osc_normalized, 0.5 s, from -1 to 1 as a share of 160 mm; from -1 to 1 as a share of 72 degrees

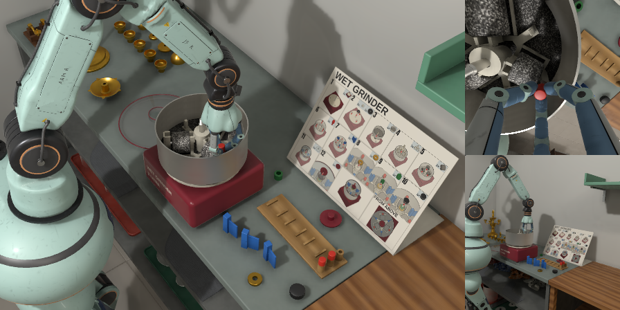R 390 -109 223, 1 1 -100, -1 -100 -1, 11, tips 0 -17 147, 11 4 145, -11 4 145. Base. Camera -258 -1009 1365, 41 55 -73, 80 -60 0

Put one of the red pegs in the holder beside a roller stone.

[0.000, 0.000, 0.000, 0.000, 0.000, 0.000, 0.75, 0.000, -0.099, 0.032, 0.102, 0.049, 0.048, -0.101, 0.049, 0.048, 0.000, 0.000, 0.000]
